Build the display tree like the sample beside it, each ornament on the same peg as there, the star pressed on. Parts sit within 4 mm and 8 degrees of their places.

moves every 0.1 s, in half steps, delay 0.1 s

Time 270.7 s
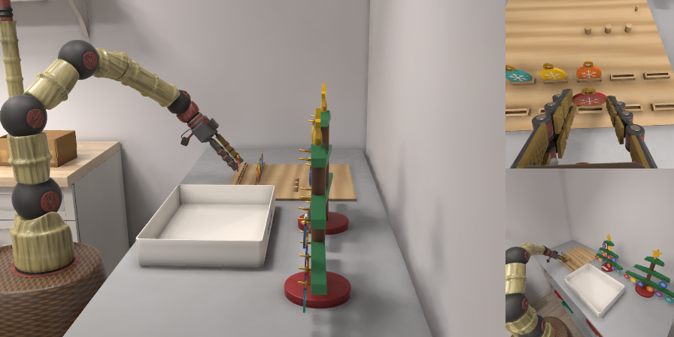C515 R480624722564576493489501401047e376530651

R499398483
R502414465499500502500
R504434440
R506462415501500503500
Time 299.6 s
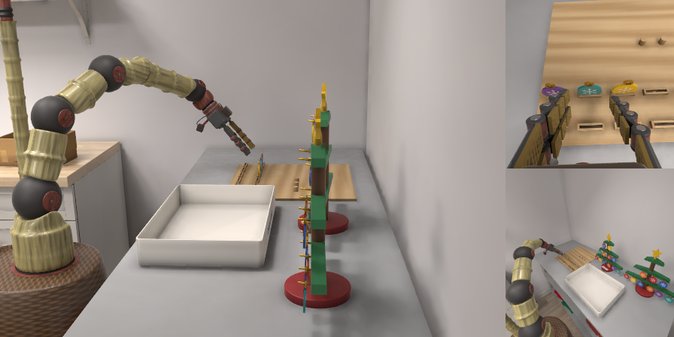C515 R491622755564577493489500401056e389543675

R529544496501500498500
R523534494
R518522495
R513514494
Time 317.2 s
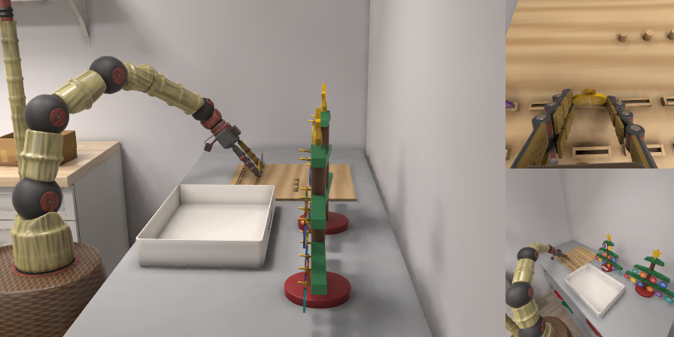C515 R498636738564577493489500401047e391542667

Re502522504
R498496499500500500500
hold
hold
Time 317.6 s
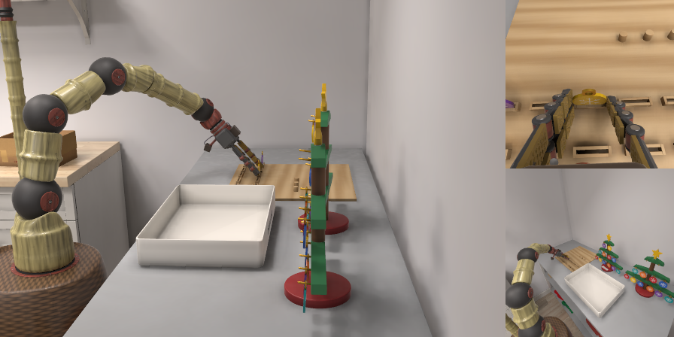C515 R498635738564576493489500401047e391543667

R498496496
R498496496
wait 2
R499486497
R499476497
R497458498
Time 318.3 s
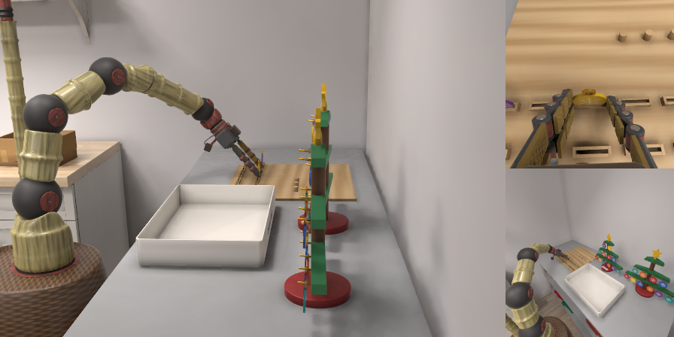C515 R498635738564576493489500401047e391543667

R497444498
R498422499
R498406496
R498396492
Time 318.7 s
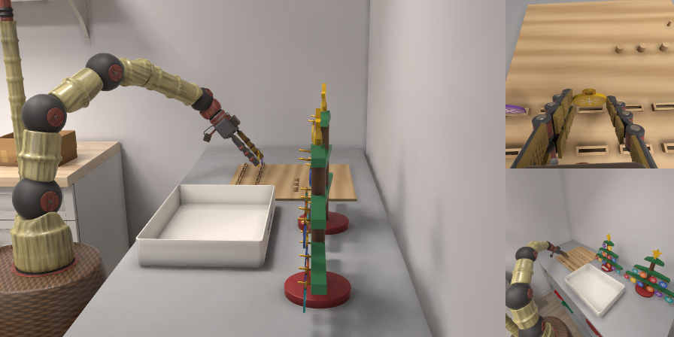C515 R498624738564576493489500401047e389539665

R499396483
R499410461
R498430438501500503500
R497454414
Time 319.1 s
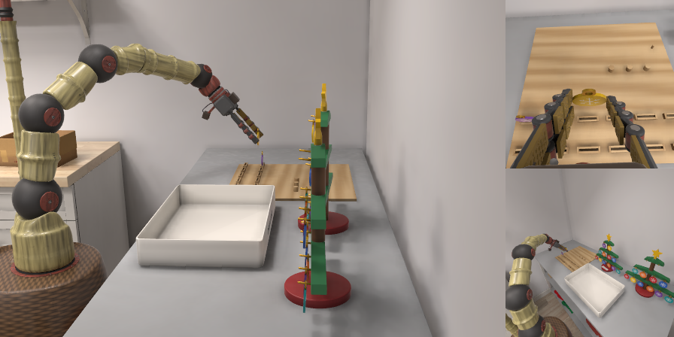C515 R498604734564577493489500401047e386532659

R498472395501502503500
R496482387499502504500
R498482388
R498482388499500504500
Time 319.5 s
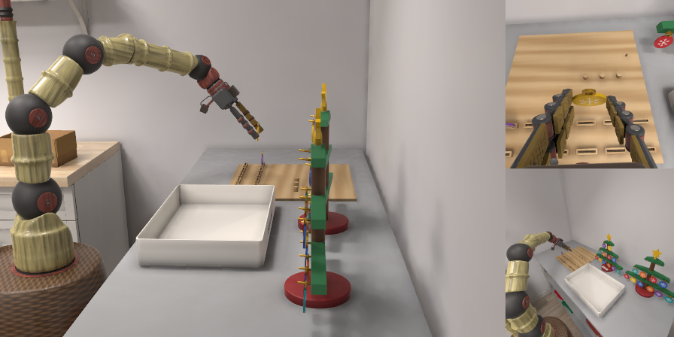C515 R498598714562578494489501401047e380525646

R496484387
R497484385499500504500
R497484385
R498482388498502503500
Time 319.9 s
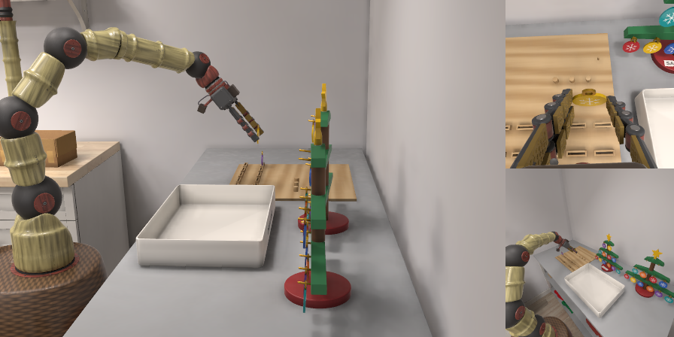C515 R497595690560580494490501401047e372520633

R498482388498502503500
R498482388499500504500
R497484385
R497484385501502503500
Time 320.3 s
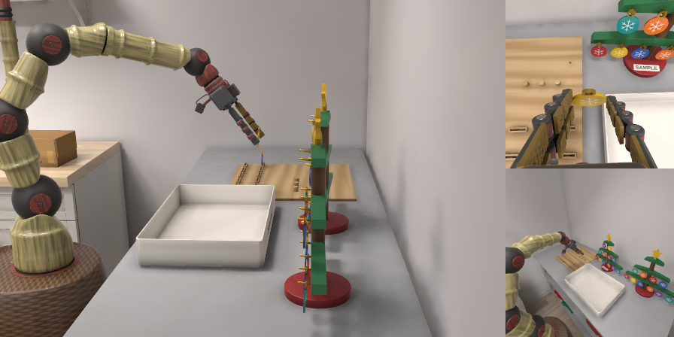C515 R497592667558581495490500400047e365517624

R496482387498502503500
R498482388498500503500
R498484388499500504500
R497484385
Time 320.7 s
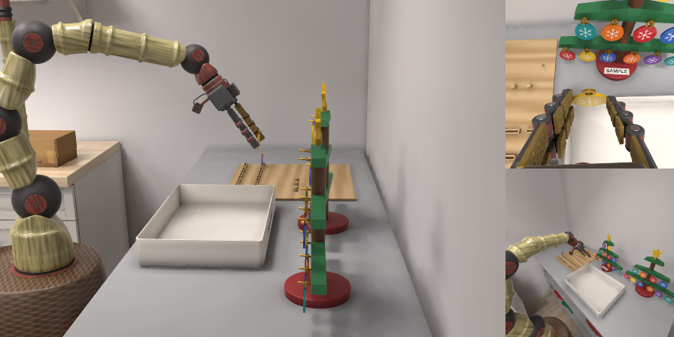C515 R497589643556582495490500400047e358516619

R497482385498502503500
R496482387498502503500
R498484388
R498486388499500504500
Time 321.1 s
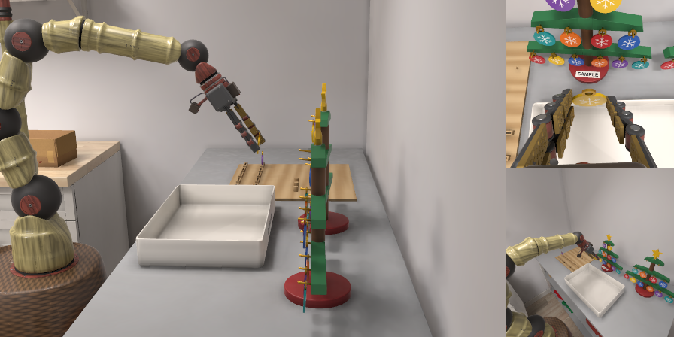C515 R497586620554584495490500400047e355515617

R497484385
R497482385498502503500
R496484387498502503500
R498484388
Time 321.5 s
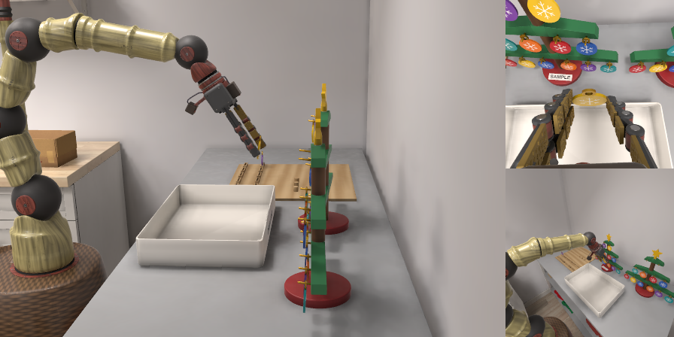C515 R497583596552585496491501400047e357514615

R498484388499500504500
R498484388
R498484388498502503500
R497484390498502503500
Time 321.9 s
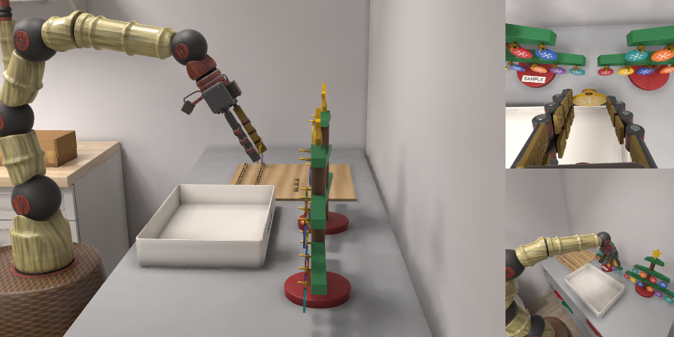C515 R497580572550587496491501400047e364514611

R497482390
R497484390499500502500
R499484389499500502500
R503484391498500503500
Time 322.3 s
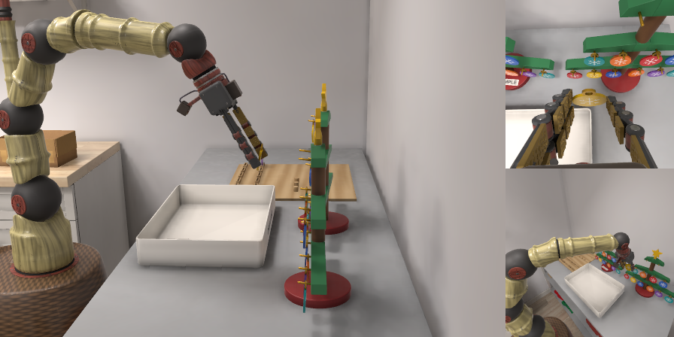C515 R497577549548588496491501400047e372516603

R512486395
R519488407499502502500
R526492421
R527494438
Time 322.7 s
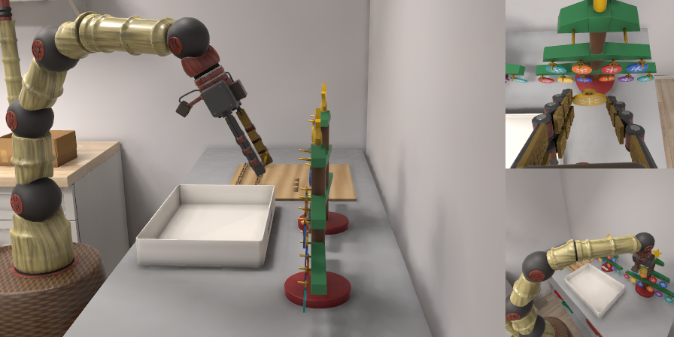C515 R500575526546589496491501400047e383520591

R524494456
R516494472
R510494485
R503496495
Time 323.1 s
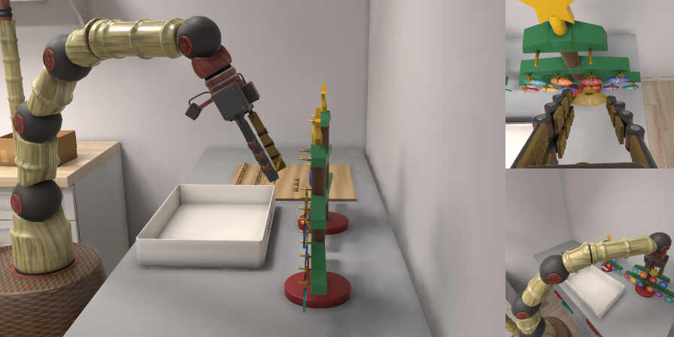C515 R505575515546589496491500400047e391524583

hold
hold
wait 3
R497496505
hold
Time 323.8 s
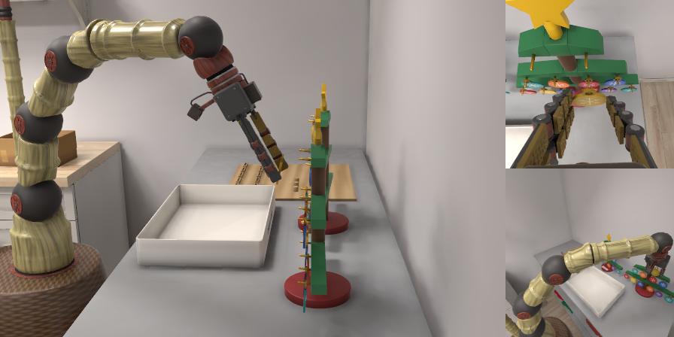C515 R506575514546589496491500400047e392525582

hold
hold
hold
R504496501
R512496501
